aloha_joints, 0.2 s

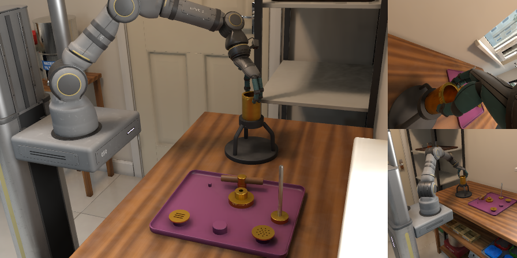R joints -41 37 -12 74 -32 65 92, 549 197 183, 0 0 -100, 68 -73 0, 47, tips 16 10 105, 19 70 106, 3 70 105. Torso joints 520. Base. Camera 856 -967 636, -36 84 -42, 93 37 -5
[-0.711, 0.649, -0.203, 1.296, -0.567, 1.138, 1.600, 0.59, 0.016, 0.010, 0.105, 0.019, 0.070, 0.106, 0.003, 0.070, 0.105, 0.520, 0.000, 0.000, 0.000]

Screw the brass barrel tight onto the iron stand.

[-0.713, 0.651, -0.205, 1.292, -0.564, 1.148, 1.607, 0.60, 0.010, 0.008, 0.105, 0.019, 0.071, 0.106, 0.003, 0.072, 0.105, 0.520, 0.000, 0.000, 0.000]
